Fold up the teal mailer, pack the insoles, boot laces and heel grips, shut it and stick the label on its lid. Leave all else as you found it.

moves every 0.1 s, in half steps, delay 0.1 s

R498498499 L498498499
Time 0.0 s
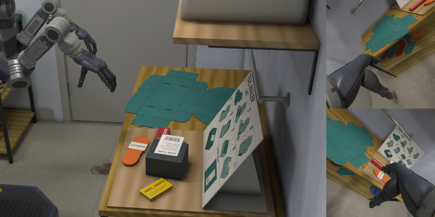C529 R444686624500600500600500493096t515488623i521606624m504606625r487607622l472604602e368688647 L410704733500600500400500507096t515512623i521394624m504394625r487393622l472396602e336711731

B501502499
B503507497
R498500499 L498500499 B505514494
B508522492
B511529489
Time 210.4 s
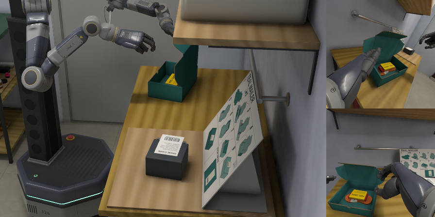C529 R484680689548572549585474454029t515525625i524569625m507569626r490540566l479539559e377701664 L504706762464551422413513548030t556396574i527356597m505346602r482355597l460377585e439685863

R503510468536492509500 L507480508481484529500
R517512475537494503500 L507480508479486528500
R526514479536496500500 L509478509480486526500
R529516479538496501500 L507478508480486526500e487506503
R529516479538496499500 L509478504480486526500e492502503
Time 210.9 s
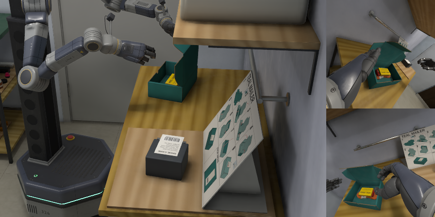C529 R487682682541553574589494455029t515525625i524569625m507569626r490540566l479539559e378701665 L507699763466526409406497534030t556396574i527356597m505346602r482355597l460377585e435688863

R528516480537496498500 L515478501481486524500
R528516480536496500500 L533474488487490518500
R529516479536498500500 L559470471493494510500
R530516479536498500500 L579470459e585474469
R530518481538498501500 L586468454e592468459
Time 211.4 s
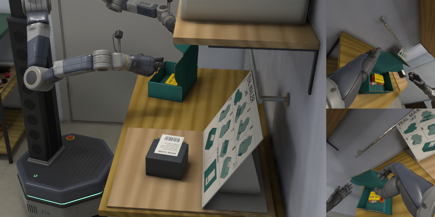C529 R495686677538523589591509459029t515525625i524569625m507569626r490540566l479539559e384702666 L517691759472509404405484527030t556396574i527356597m505346602r482355597l460377585e445685859

R521512486530498499500 L568472463
R507504495 L530486481
R497498501
L496498504
hold
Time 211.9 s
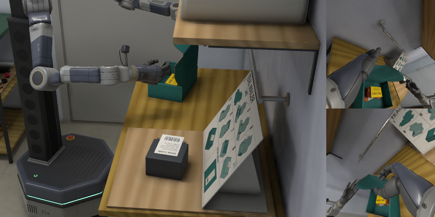C529 R499687674537508593591515462029t515525625i524569625m507569626r490540566l479539559e387702667 L529687753472509404405484527030t556396574i527356597m505346602r482355597l460377585e454682854

hold
hold
R499500502 L500500500
R499500502
hold
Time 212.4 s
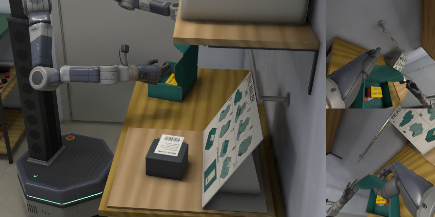C529 R500688674537508593591516462029t515525625i524569625m507569626r490540566l479539559e387702667 L529687753472509404405484526030t556396574i527356597m505346602r482355597l460377585e454682854

hold
hold
Rt515507500i501511501m500505501r500500501
Rt539524492i502536497m500525504r500500517l500498505
Rt550544477i503559484m499557496r497526548l497507528
Rt537557461i502557477m498570482r493578547l487540544
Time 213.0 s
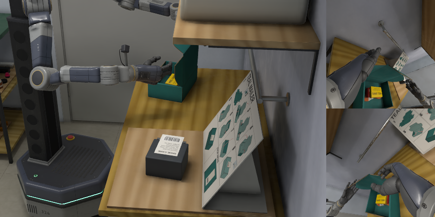C529 R500688675537508593591516462038t552545619i526602623m507594630r490540586l480538567e387702667 L529687753472509404405484526030t556396574i527356597m505346602r482355597l460377585e454682854

Rt504559455i501539476m498556475r493598517l479578524
Rm498528482r496577488l482572502
Rt488519485i500508491m499510491l492545485
Rt493507495m500506494r500511491l500516488
Rt497502499m500504496r500505495l501507493 B499500500
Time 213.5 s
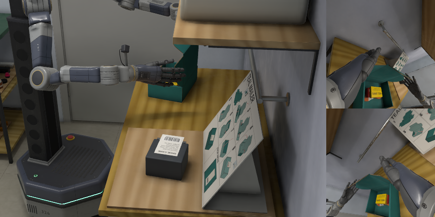C529 R500688675537508593591516462029t558603574i527643597m504651605r483640602l458618590e387702667 L529687753472509404405484526030t556396574i527356597m505346602r482355597l460377585e454682854

Rt498501500r500504496l502505495 B493500500
Rr500503497 B484500500
B480500500
B487500500
hold
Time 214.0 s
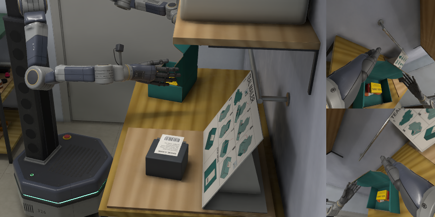C529 R493687677537508593591515462029t556604574i527643597m504653602r483645597l460623585e382702669 L523687756472509404405485526030t556396574i527356597m505346602r482355597l460377585e449682856

hold
hold
hold
hold
hold
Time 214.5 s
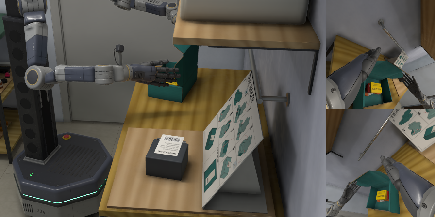C529 R494688676537508593591516462029t556604574i527643597m504653602r483645597l460623585e381702669 L524688755472509404405484526030t556396574i527356597m505346602r482355597l460377585e448682856

hold
hold
hold
R525500530500500496500 L503500481497500496500
R550498561502500492500 L506500465494500495500
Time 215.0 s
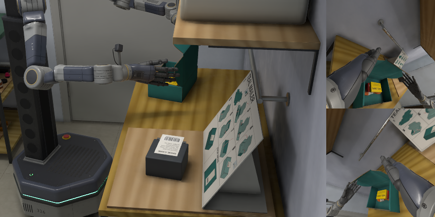C529 R496688679537508593591514462029t556604574i527643597m504653602r483645597l460623585e382702670 L524687754472508404405486527030t556396574i527356597m505346602r482355597l460377585e449683855

R560500573502500492500 L510502458492500494500
R557502569500502491500 L509502460494498495500
R535500556501504494500 L496500464496496496500
R510498538501508498500e497508510 L485500472499492497500
R493500528500512500500 L476500481500488500500
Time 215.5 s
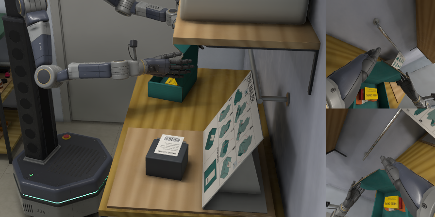C529 R508688695540505592591509460029t556604574i527643597m504653602r483645597l460623584e389704674 L525688744475505403403491524030t556396574i527356597m505346602r482355597l460377585e450688848

R485500526500514500500l500499501 L471498486500486500500
R487500529502514501500 L471500481499486502500
R492500530504514500500 L472500479496486503500
R494498530507514499500l500499502 L473498478494488504500
R496498534510514498500 L475496474490488506500
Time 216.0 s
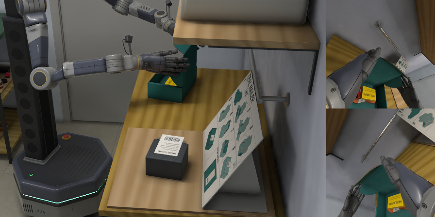C529 R506688701553504585584510447029t556604574i527643597m504653602r483645597l460623584e382709680 L519688740490504401401490510030t556396574i527356597m505346602r482355597l460376584e447688852

R501498534512514499500 L479496471490486506500l500502502
R504498533512514499500 L481496470490486506500l500502503
R505496534512512499500 L485496468490488506500
R505498534511512496500l499497503 L485498468489488504500l500502502
R496504530506506492500r499499502e490506515 L481502479488494496500l500503504
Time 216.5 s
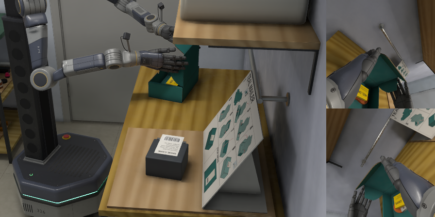C529 R508687707565496576576513436029t556604574i527643597m504653602r483647595l461625583e380712689 L517687733505496400401487496030t556396574i527356597m505346602r483354596l461376584e451685850

R486510524502498487500r499498503l499496504e482502504 L474504489489502490500l500504504
R478514521501496485500i500499501e479504507 L471506495489504486500i500499499r499502503l499502502
R477518520499496484500r499497504l499496504e479510523 L468512497492504485500i500499498m500501500l500503503e364622392
R474522521499494484500i499499502e480514544 L465524503491504487500i500501500m500501501l499502501
R472522520500494487500i499499502r498497504l498496504e479512550 L462526504492504489500m500502502r500504506
